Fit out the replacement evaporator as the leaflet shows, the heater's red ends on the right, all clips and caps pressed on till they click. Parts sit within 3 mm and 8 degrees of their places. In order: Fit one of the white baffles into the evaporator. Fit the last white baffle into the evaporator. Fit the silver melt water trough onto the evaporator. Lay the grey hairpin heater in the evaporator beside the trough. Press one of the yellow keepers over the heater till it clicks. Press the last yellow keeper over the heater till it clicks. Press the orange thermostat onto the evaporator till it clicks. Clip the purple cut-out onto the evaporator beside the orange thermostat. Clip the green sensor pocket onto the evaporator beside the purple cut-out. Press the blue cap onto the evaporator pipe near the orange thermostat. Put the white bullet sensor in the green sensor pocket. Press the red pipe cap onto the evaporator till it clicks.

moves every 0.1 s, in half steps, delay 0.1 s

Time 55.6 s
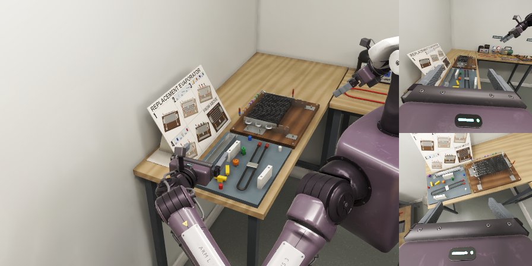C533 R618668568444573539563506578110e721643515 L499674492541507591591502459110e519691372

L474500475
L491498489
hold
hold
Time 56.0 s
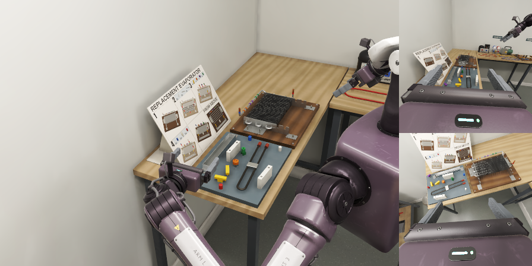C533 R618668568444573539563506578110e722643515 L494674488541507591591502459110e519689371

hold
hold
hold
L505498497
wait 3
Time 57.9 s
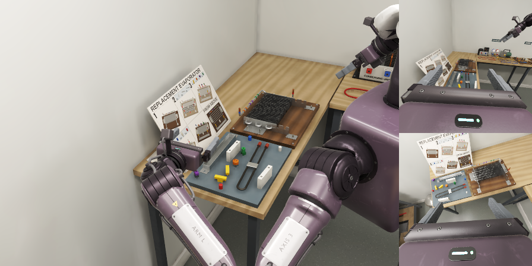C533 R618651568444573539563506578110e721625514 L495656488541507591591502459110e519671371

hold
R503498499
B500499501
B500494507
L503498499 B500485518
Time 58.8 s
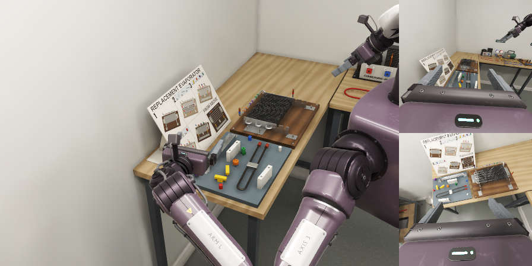C533 R614651574441573535556506582110e723625529 L498656484533507594594501466110e533672369

B502447562
B503443567
B503440570
B504438572
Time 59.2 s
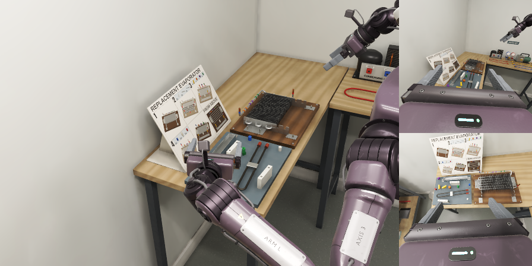C533 R607651587436573523540506591110e721625563 L509656477515507599599502485110e564672371

B504439572
B503440571
B503443567
B502447562
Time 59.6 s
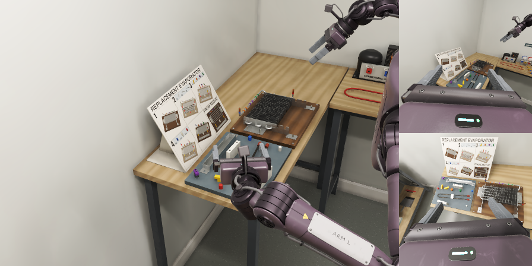C533 R594651601432573508519506598110e710625602 L523656472493507600600502507110e600672380

B502453555
B501460547
B501468538
B500476528
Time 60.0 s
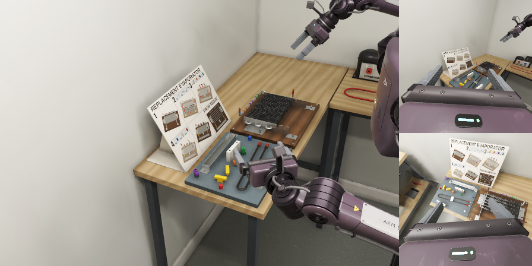C533 R582651610432573496502507600110e697625630 L535656471476507597597502524110e626672392

B500485518
hold
hold
hold
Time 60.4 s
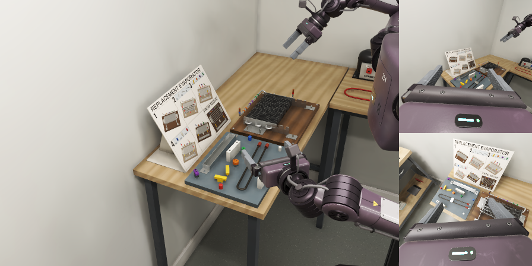C533 R578651612432573492496507600110e691625639 L538656470470507595596502530110e635672397

hold
hold
hold
hold
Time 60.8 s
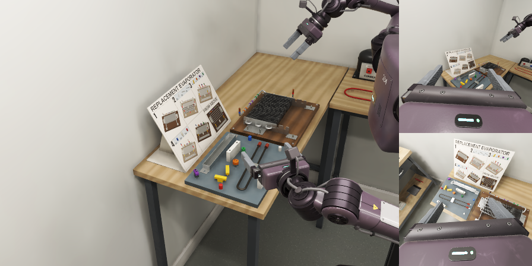C533 R578651610432573493496506600110e691625639 L538656469471507595596501529110e634672397

R500500500
R492500498498496499500
R482500496497492501500e479508514
R473502498496486501500e466514521
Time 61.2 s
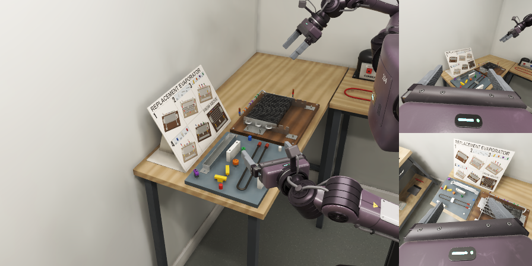C533 R577651611433573491495507600110e690625640 L538656469471507595596502529110e634672397

R462506500496484501500e458516526
R452514499494482500500e445518528
R444522497494478500500e436520528
R437530494496474501500e428524527
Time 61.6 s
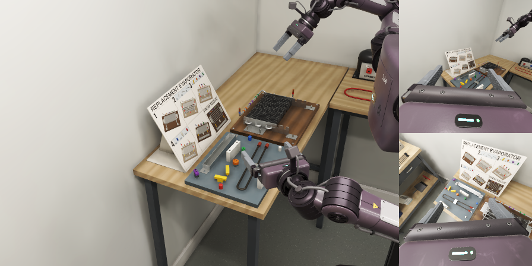C533 R568653610434573481483511598110e681629644 L538656469471507595596502529110e634672397

R432544490496474499500e417526523
R427558485499474497500
R425572480501472496500
R426584474504470495500e401528508
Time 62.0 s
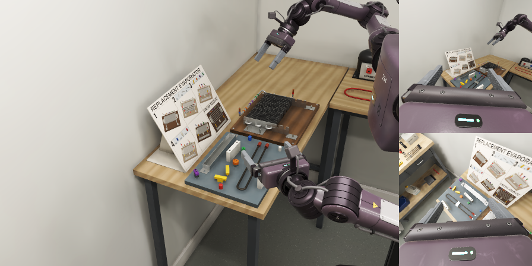C533 R553663608441573466464514592110e663634649 L538656469471507595596502529110e634672397

R432596470506470494500e398526498
R438602465510470495500e398526490
R447610462514468494500e403524481
R458608461516468495500e407520476
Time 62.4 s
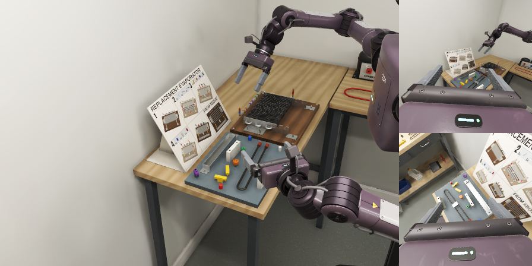C533 R537684602454577456444512582110e641640649 L538656469471507595596502529110e635672397

R466604464516470495500e412516472
R475598467518472495500
R480586470518474495500
R487574477516478495500
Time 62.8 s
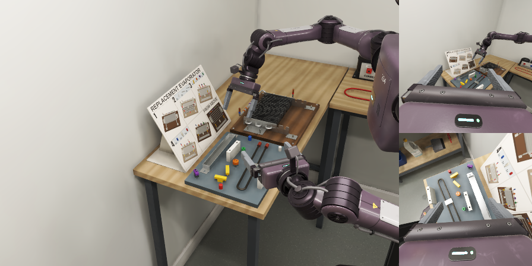C533 R528707593468584457426506567110e623644643 L538656469471507595596501529110e635672397

R491560482515480499500
R495546488513484500500e459502476
R500532494509488499500
R501516498504494499500
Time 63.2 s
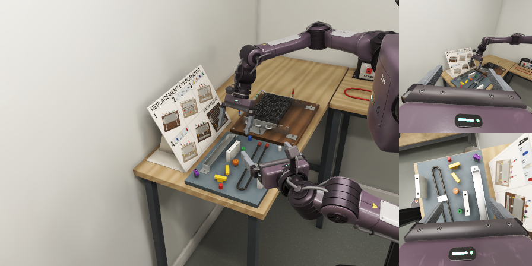C533 R525721589476589462417501556110e612647637 L538656469471507595596502529110e635672397

R503506499
R502500501500500500500
hold
R504498501
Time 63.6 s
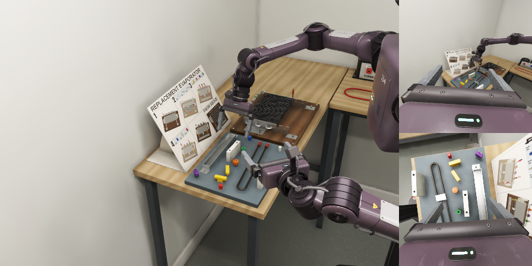C533 R525724589478591464415500553110e610647636 L538656469471507595596502529110e635672397

R504500501500500500460
R504510501499500502460
R504522499497500503460
R504532499497500503460
R504536501497500501460
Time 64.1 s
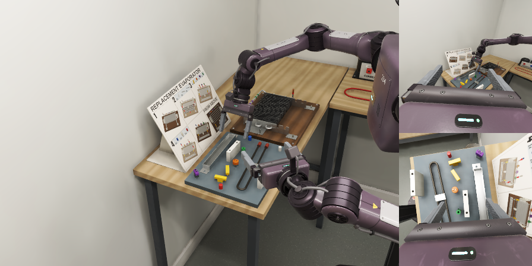C533 R525726589477590464415500553097e611648636 L538656469471507595596502529110e635672397

R504536501497500501460
R502530501497500501471
R502516501
hold
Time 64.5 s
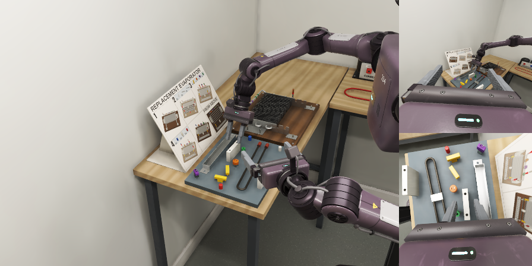C533 R525734589476589462415500553040e611651635 L538656469471507595596502529110e635672397

hold
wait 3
R504498499
hold
hold
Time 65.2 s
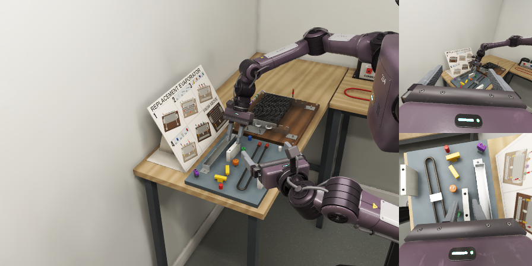C533 R525735588476589461415500553032e611651635 L538656469471507595596502529110e635672397

hold
R502510501
R501524503
R501532503
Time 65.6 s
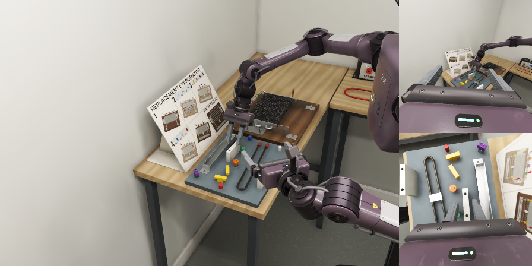C533 R525737588476589461415500553032e611652635 L538656469471507595596502529110e635672397

R502532501502500501500
R502528501
R504520501
R504508501
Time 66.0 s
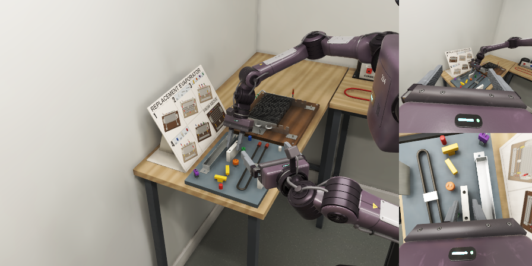C533 R525743589476590462415500553032e610655634 L538656469471507595596502529110e635672397

R502502501
hold
hold
R504498499500500500496
hold
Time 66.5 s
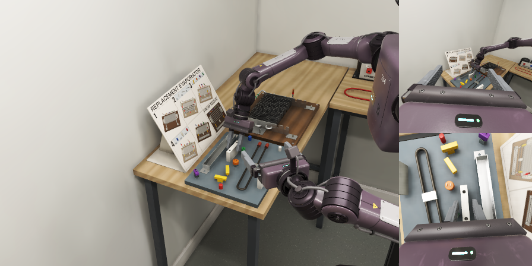C533 R525744589476589462415500553032e610655633 L538656469471507595596502529110e635672397

R502498501
R501498503500500500496
R502498501
R502498501500500500496
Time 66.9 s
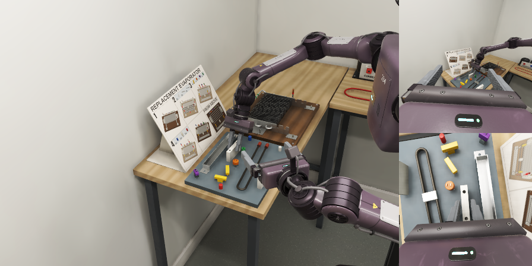C533 R525744589476590462415500553024e610655633 L538656469471507595596502529110e635672397

hold
R502498501499500502496
hold
R504500501500500500496
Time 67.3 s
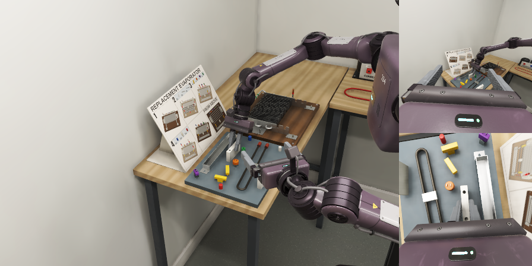C533 R525744589476589462415499553016e610655634 L538656469471507595596502529110e635672397

hold
R504500501500500500496
R504496501
R504484501
R503466503500502500500
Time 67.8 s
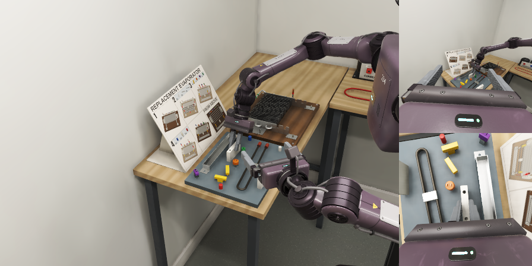C533 R526744589476589462415499553015e610655634 L538656469471507595596502529110e635672397

R511456518500510500500
R522452536500518500500
R531454552498524499500
R538460565498530499500
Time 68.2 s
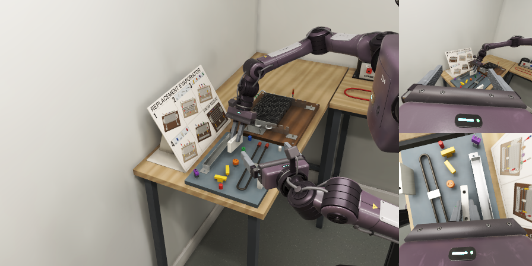C533 R528734594472589465420499561015e615652638 L538656469471507595596502529110e635672397

R539466569500534500500
R540470570500534500500
R540474572500534500500
R540478572500536500500
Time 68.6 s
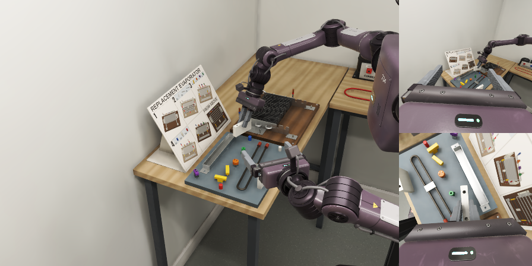C533 R537727609464589472438500579015e630648645 L538656469471507595596502529110e635672397

R540478572500536500500
R542480572500534500500
R544484573500534500500
R543486575500534500500
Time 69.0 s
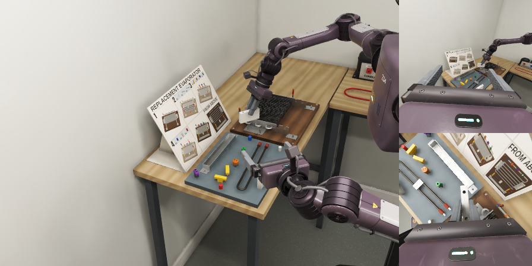C533 R544723623459589482459500591015e644644649 L538656469471507595596502529110e635672397

R545486576500534500500
R545486576500534500500
R546488578500534500500
R546490578500534500500
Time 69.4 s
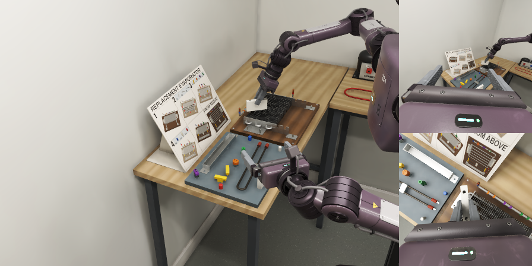C533 R554720642455589494487500599015e657640650 L538656469471507595596502529110e634672397

R547492581502536501500
R549494583502536501500
R553498584500534500500
R554500587500534500500
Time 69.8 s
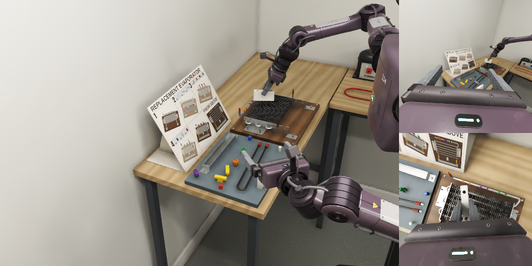C533 R565719661455589507514500599015e666636649 L538656469471507595596502529110e634672397

R553502589502534501500
R555506589502532501500e525496495
R555510589500530500500
R554516587500526500500
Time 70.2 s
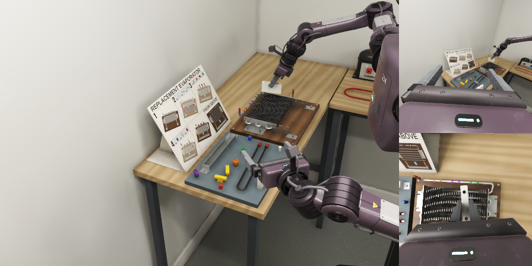C533 R576720680458589518538500592015e673633648 L538656469471507595596502529110e634672397

R554526581500518500500
R549532577
R539538561
R529544545
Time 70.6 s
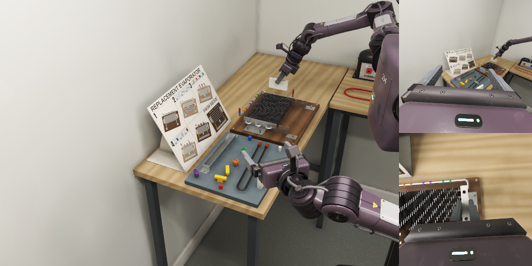C533 R586726697460589522548500588015e673633647 L538656469471507595596502529110e634672397

R519540527
R512532514
R506518502
R504502499502502501500
